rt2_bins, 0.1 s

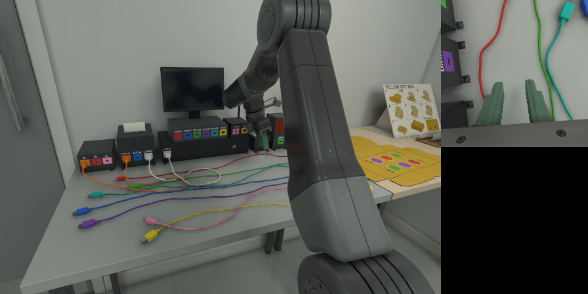R 648 -184 873, 1 -35 -94, -100 2 -1, 26. Base. Camera -60 241 1195, 87 -31 -39, -32 -95 3

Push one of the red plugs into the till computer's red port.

0 127 109 128 127 130 116 195 128 128 128
